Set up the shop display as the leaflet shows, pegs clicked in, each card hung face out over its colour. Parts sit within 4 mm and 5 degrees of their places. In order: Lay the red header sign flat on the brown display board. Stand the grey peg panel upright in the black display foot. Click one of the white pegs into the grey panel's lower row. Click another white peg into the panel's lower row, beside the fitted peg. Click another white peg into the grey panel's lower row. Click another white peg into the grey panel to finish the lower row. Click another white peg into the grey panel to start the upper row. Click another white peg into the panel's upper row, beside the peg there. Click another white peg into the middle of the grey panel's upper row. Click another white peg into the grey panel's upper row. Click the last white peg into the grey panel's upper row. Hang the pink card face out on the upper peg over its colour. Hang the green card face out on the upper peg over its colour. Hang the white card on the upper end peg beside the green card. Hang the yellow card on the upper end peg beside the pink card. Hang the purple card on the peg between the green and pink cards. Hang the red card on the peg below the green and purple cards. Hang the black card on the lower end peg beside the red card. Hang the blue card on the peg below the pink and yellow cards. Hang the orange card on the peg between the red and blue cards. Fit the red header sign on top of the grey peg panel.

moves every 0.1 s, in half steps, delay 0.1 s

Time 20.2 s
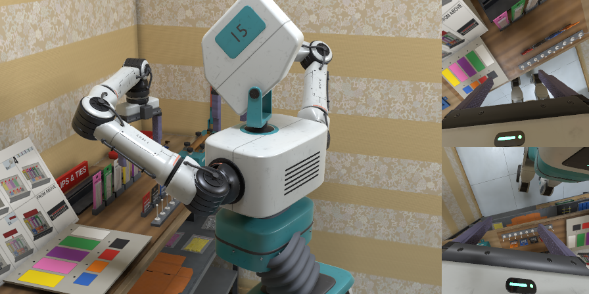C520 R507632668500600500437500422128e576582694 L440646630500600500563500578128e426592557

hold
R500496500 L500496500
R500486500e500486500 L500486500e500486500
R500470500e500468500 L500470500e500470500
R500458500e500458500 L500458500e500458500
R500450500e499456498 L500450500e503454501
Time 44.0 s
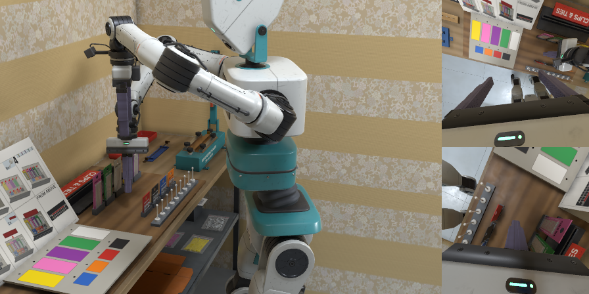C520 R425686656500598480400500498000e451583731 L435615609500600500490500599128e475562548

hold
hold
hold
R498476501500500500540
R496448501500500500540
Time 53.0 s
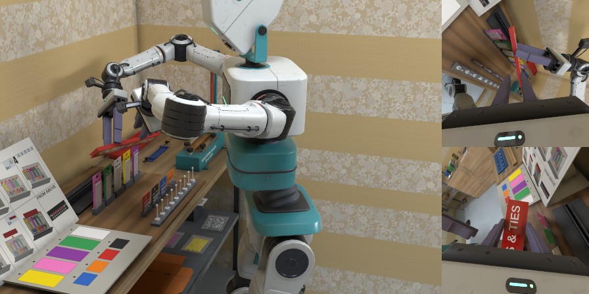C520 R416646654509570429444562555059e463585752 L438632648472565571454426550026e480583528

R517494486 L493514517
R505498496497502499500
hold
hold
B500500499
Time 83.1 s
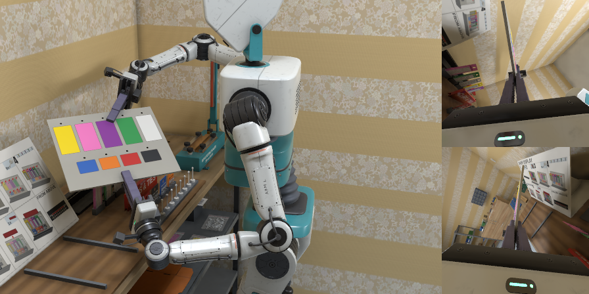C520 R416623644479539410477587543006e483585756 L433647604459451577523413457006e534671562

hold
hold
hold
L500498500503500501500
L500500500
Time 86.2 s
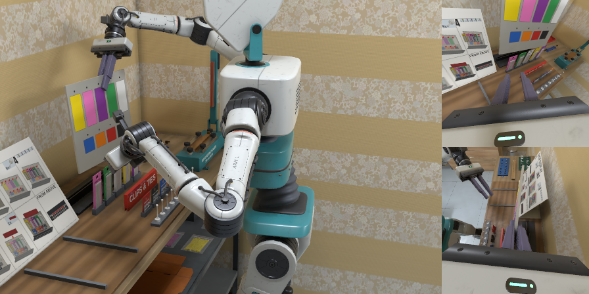C520 R403606681484578439407509535006e483569748 L426646616462561570570470564030e502634518

R466516533509492510500 L486490509472502511500e439454500
R463518530508494506500 L490492509476502510500e440506523
R457528530508496504500 L491490511478502509500e438528536
R451540530507500502500 L491490511478502509500
R458550526 L494494508485500507500
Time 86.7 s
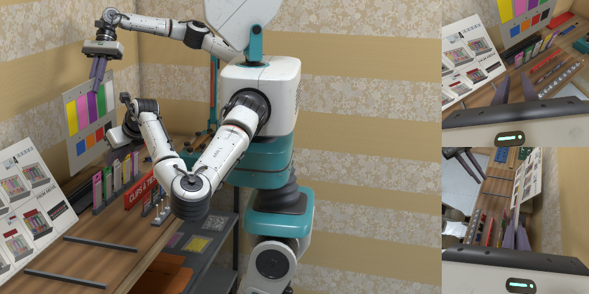C520 R393612690483582445404500529006e477572742 L422643618456573553573495568030e483625520

R468552518502500499500 L497498503
R481550512
R487550506
R492544502
R496538501
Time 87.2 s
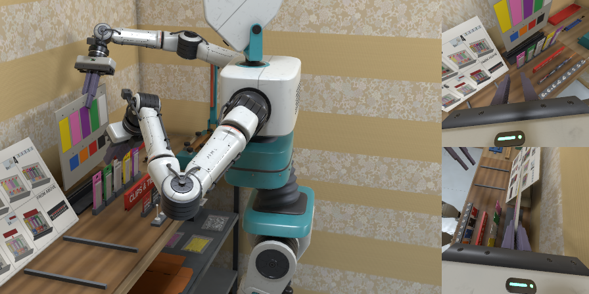C520 R386627694483583447404499529006e471580737 L422643619455574549573499568030e478627524

R498520501
R501506502
hold
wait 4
R499496498
hold
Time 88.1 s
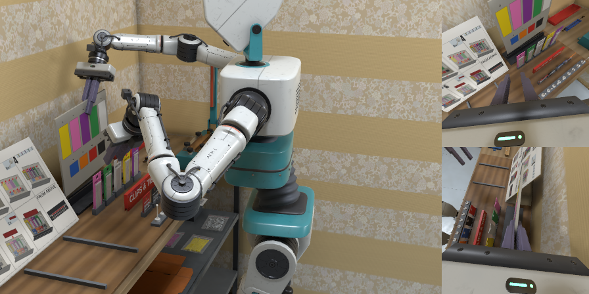C520 R385631694483583447404500529006e471583737 L422643619455574549573499568030e478627524

hold
hold
R500500500
R500504500
R500508500497500499500
R500508500
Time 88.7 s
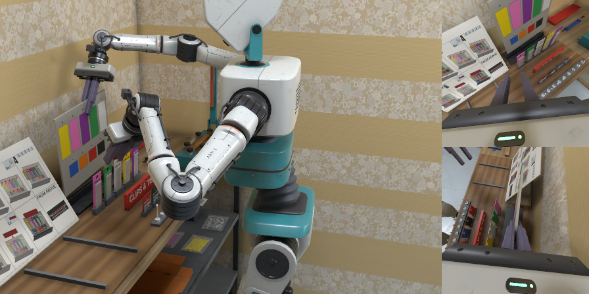C520 R385631694483583447404500529006e471583737 L422643619455574549573499568030e478627524

R500508500
R500510500
R502510499
R502510499
R500508500
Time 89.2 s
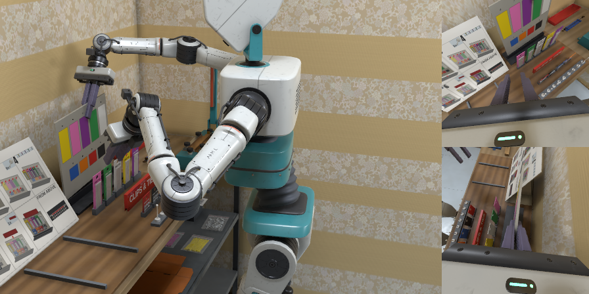C520 R385635694484583446404500529006e470585737 L422643619455574549573499568030e478627524

R499508498
R498506494
R500504494498500501500
R502502499496500501500
R502502506494500502500
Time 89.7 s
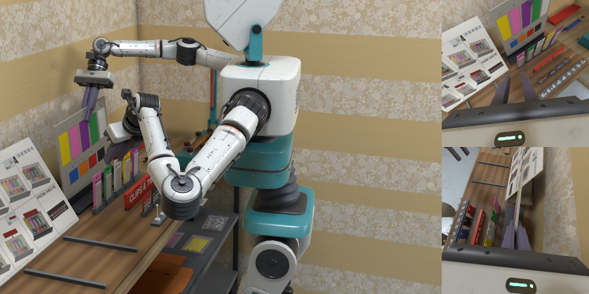C520 R385637693484582446404500529006e470586737 L422643619455574549573499568030e478627524

R502502508494500502500
R504502507494500502500
R504502507494500502500
R502504508
R501506504
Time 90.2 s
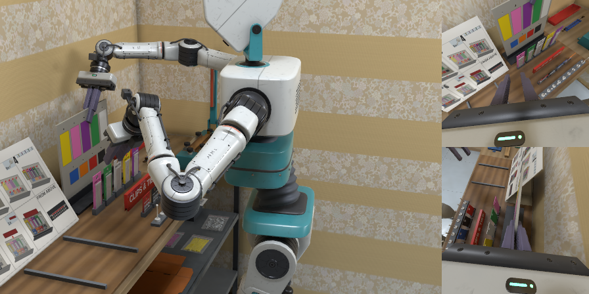C520 R385639695483580443404500529006e472588741 L422643619455574549573499568030e478627524

R501508504498500501500
R503508501
R503508501
R501508502
R501510502
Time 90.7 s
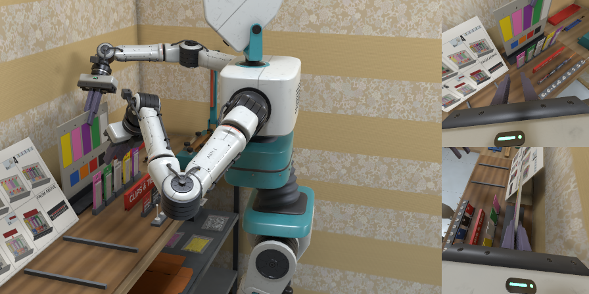C520 R386641695482579442404500529006e472589743 L422643619455574549573499568030e478627524

R500510500
R500510500
R502508499
hold
hold
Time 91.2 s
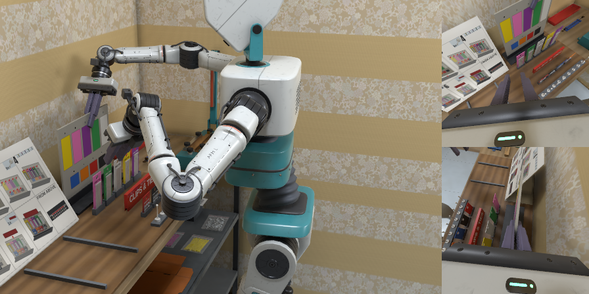C520 R386643696482579442404500529006e472590743 L422643619455574549573499568030e478627524

L504512501499492490480
L511524503497482478500
L514534506496474468500
L518540505496468461500
L521544506496466459500
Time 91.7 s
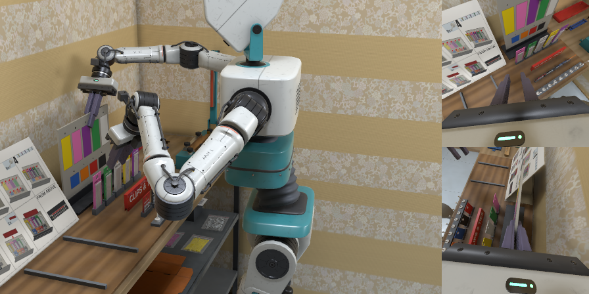C520 R386643696482579442404500529006e472590743 L424647620460581543564490576030e473629529

L521542506496468459500
L521540506496468459500
L523540507496466459500e473506529
L524540509498466459500e478490517
L521540508498468459500e481482508
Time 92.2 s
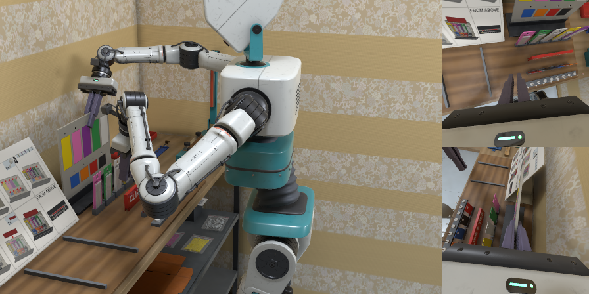C520 R386643696482579442404500529006e472590743 L430659621483594531529475592009e463633539

L521538508498468459500e485494513
L524536509496466459500
L524536511496466459500e493514519
L522538510496468461500e496502508
L522536510498468461500e499504504
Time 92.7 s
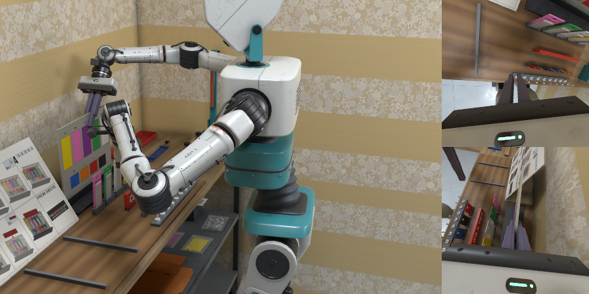C520 R386643696482579442404500529006e472590743 L436669624511596527488474596009e460633544

L522534510498466461500
L523534512496466459500
L521534514496468461500
L524540518496470461500
L529546520498472465500
